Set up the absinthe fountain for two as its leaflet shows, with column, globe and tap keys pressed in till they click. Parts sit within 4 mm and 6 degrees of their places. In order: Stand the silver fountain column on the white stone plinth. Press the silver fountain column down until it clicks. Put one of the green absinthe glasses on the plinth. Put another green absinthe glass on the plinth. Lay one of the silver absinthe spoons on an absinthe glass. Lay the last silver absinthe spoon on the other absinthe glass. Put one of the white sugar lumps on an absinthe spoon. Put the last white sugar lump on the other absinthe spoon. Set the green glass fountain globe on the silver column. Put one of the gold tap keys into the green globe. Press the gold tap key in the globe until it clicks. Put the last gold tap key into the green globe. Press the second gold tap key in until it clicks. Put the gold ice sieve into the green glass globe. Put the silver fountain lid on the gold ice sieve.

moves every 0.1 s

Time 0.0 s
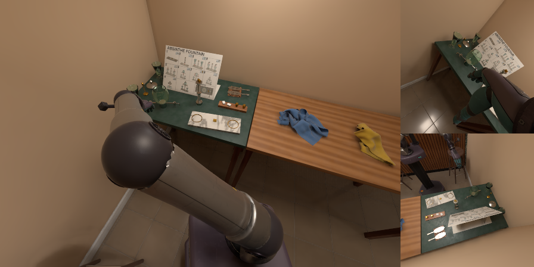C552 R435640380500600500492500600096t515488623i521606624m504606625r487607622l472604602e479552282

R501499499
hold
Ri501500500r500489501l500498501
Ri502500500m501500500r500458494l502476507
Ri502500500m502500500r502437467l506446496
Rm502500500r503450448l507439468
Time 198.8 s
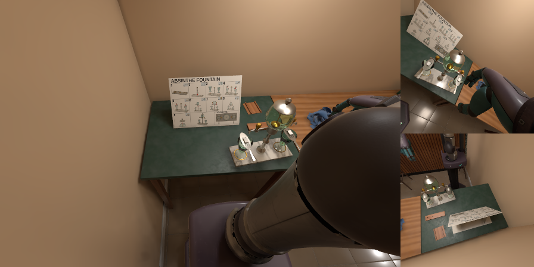C552 R606591328501600498492502600050t515514624i523579625m507580625r490540566l479539559e534527263

hold
hold
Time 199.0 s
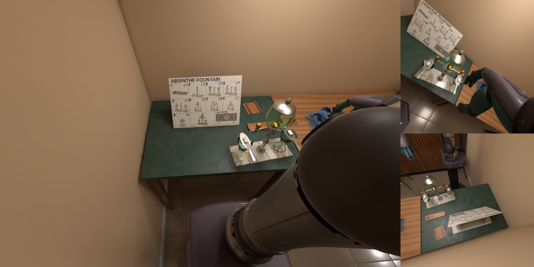C552 R606591328501600498492502600050t515514624i523579625m507580625r490540566l479539559e534527263

done
